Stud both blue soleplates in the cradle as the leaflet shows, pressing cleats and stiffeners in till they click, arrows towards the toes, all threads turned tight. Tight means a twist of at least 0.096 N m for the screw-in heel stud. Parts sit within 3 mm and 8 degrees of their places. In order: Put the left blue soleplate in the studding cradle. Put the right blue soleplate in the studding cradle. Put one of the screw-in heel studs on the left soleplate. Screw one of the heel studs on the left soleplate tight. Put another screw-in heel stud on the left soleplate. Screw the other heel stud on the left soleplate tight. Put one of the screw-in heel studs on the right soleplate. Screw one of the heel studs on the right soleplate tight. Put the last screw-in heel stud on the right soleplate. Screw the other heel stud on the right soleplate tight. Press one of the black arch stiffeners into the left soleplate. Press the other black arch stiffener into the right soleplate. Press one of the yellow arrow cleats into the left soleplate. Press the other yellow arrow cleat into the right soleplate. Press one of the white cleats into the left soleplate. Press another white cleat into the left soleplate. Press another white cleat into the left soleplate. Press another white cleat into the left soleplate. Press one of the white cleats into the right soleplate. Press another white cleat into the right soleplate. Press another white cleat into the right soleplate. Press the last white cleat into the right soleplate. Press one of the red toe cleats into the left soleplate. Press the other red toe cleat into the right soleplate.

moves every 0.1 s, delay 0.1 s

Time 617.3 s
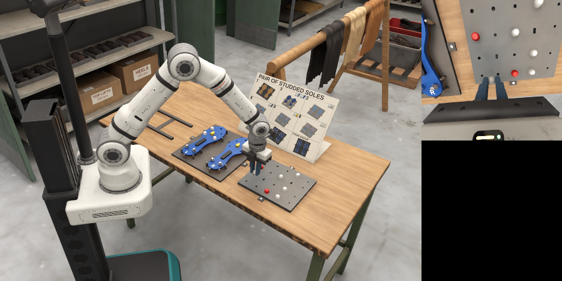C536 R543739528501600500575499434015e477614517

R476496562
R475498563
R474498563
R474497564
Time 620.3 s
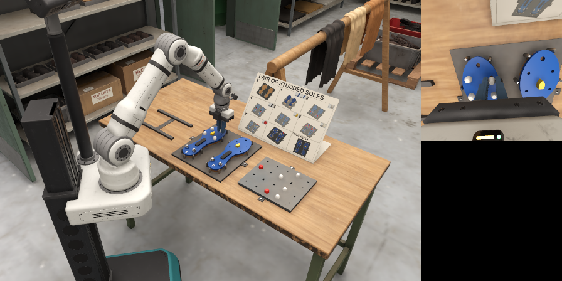C536 R514747604500600500575500434015e465622558

R500507499
R500506499
R500507500
R500508500
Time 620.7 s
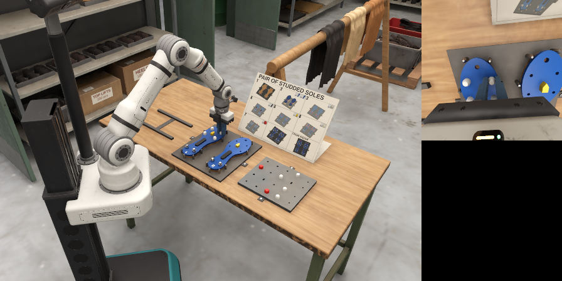C536 R514750604500600500575500434015e466624559

R500510500
hold
hold
hold
R500505499
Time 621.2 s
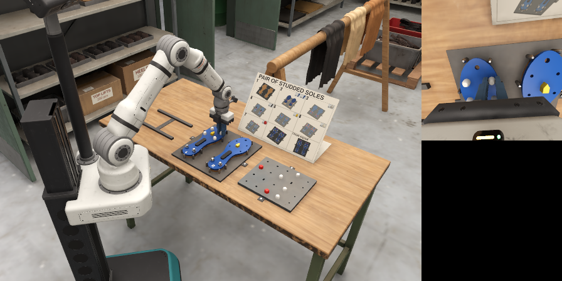C536 R514750604500600500575500434015e467624559

R500501500500500500510
R500500500500500500507
hold
hold
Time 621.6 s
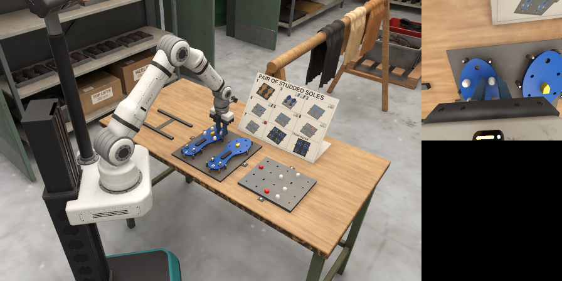C536 R514750604500600500575500434024e467624559

R500498500
R500491499
R502483497500500500505
R509476489
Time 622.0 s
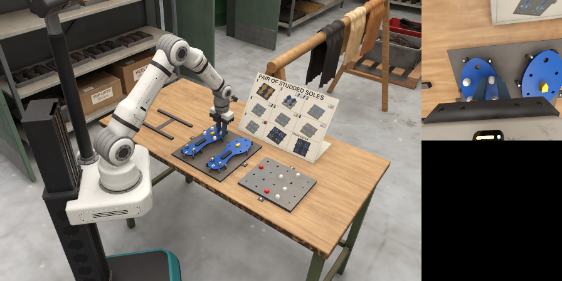C536 R514747604500600500575500434022e466622558

R518475478
R530483464
R539493453
R545500447
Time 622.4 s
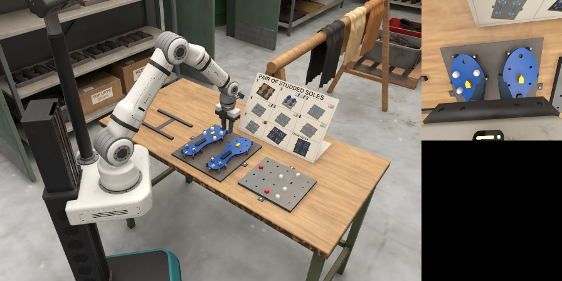C536 R524740591500600501575500434027e469619549

R547501446499500500500
R546501445
R546501445
R546501445
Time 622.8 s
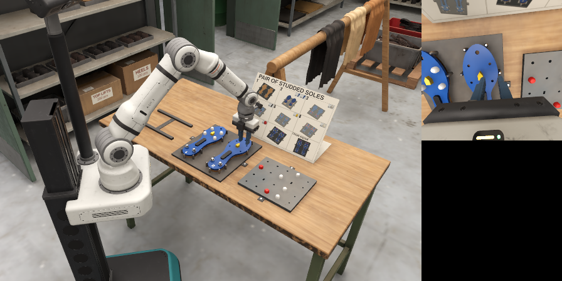C536 R543740569499600500575501434027e478621538

R546501446
R546502446
R546502446
R542502450
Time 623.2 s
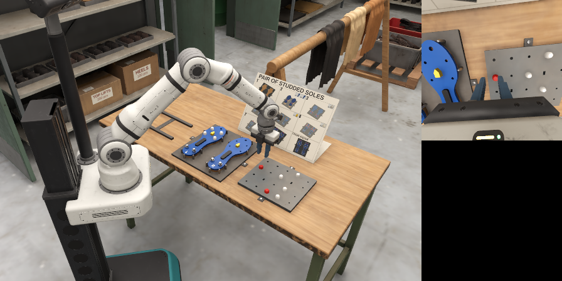C536 R561741547499600500575501434027e488627527

R537504456
R528508466
R520513476
R510513488
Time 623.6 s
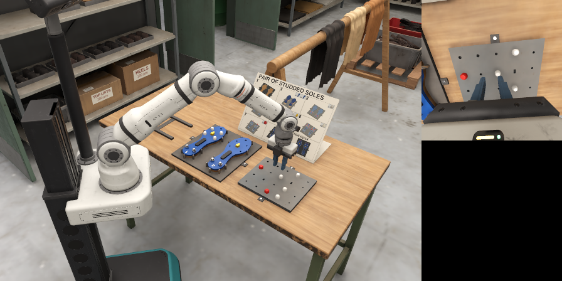C536 R573744532499600500575501434027e495635520

R504510496
R501505500
hold
R500500500
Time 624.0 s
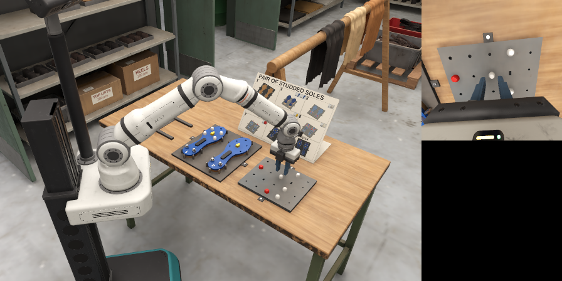C536 R574747531500600500575500434027e497637520

hold
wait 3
R499506500
R499512500
R500516500
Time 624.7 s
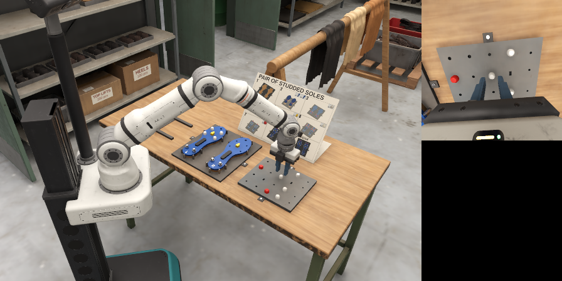C536 R574749531500600500575500434027e497638520

R500514500
R500511500
R499508500
R500504500
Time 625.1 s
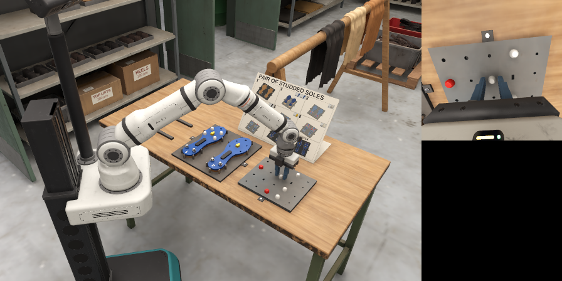C536 R574754531500600500575500434027e499640520

hold
hold
R500499500500499500473
hold
hold
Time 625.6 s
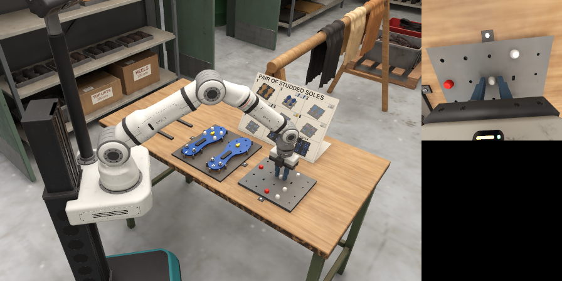C536 R574754531500600500576500435019e499641520

hold
hold
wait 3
R499496500
R499490500
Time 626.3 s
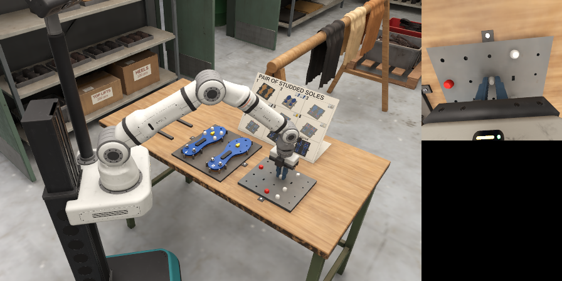C536 R574754531500600500576500435015e499640520

R499481500
R498475502
R491469508
R482467516
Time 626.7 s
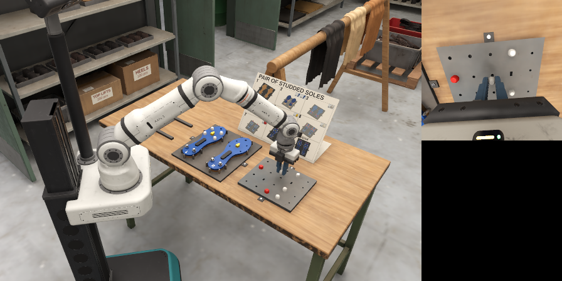C536 R573747531500600500576500435015e497637520

R470474528
R461486536
R455494542
R454496543
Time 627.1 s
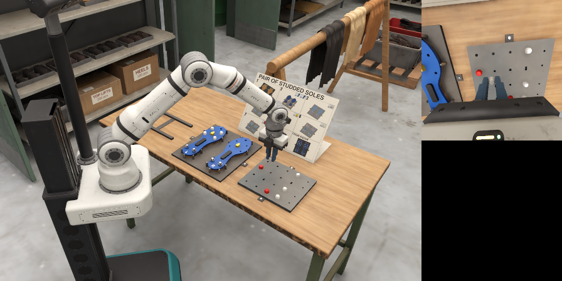C536 R559738545500600500576500435015e485624526

R454497543
R454498542
R454498542
R455497542
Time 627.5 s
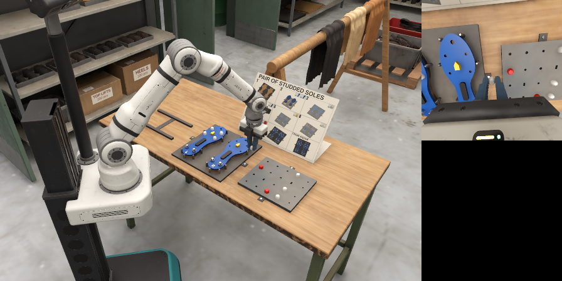C536 R540737563500600500576500435015e475617534

R458497539
R463499534
R471503527
R478506520
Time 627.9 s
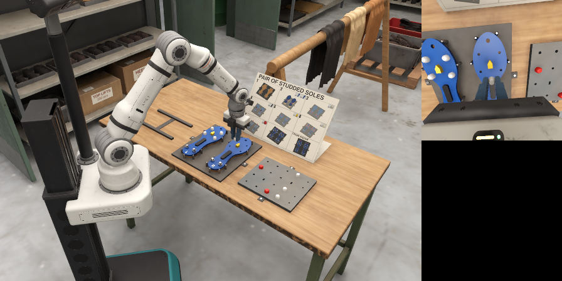C536 R526736577500600500576500435015e467614541

R487507512
R494506505
R499504501
hold
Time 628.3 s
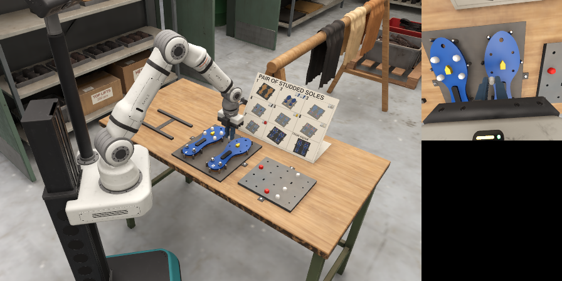C536 R522739580500600500576500435015e467614543

hold
R500499500
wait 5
R500507500
R501514500
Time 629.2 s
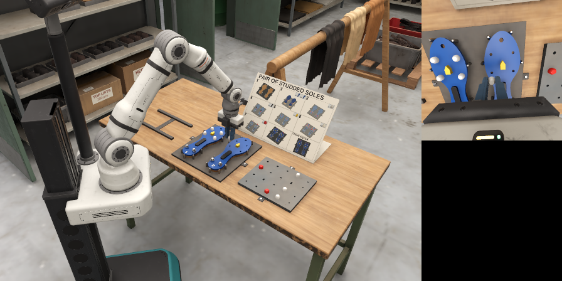C536 R522739580500600500576500435015e467615543

R501518500500501500500
R501516500
R499513500
R499511500
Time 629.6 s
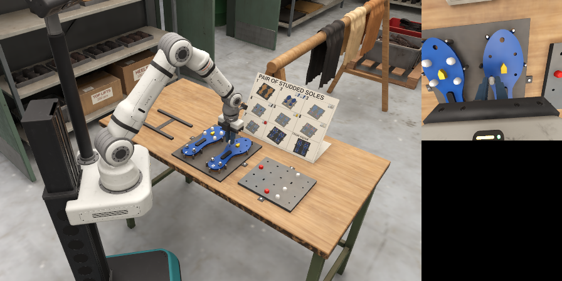C536 R523746580500600500575500434015e470618545

R500508500
R500506500
R500506500
R500507500
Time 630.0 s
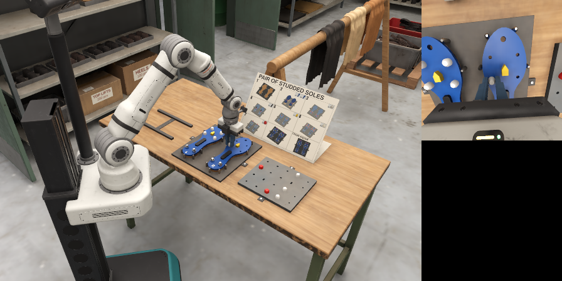C536 R522749580500600500575500434015e471620546

R500508500
R500511500
R500511500
hold
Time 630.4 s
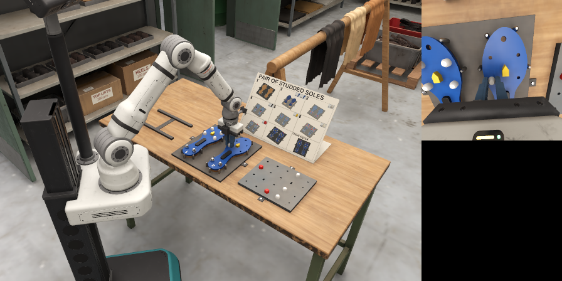C536 R522750580500600500575500434016e472620547

hold
R500505500
R500501500500500500510
R500500500500500500507
hold
